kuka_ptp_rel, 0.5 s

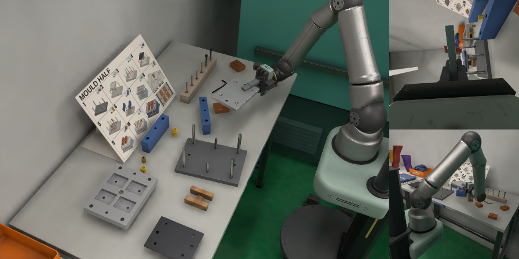R joints 47 35 19 129 82 80 -72, 474 6 1019, 45 89 -1, 0 -1 -100, 12. Torso joints 508. Base. Camera 158 1128 1991, 30 -63 -72, -91 -42 0

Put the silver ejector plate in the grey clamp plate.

PTP_REL {A1 -11.75, A2 5.80, A3 5.54, A4 -2.04, A5 1.42, A6 -6.14, A7 -2.89}
GRIP(0.0)
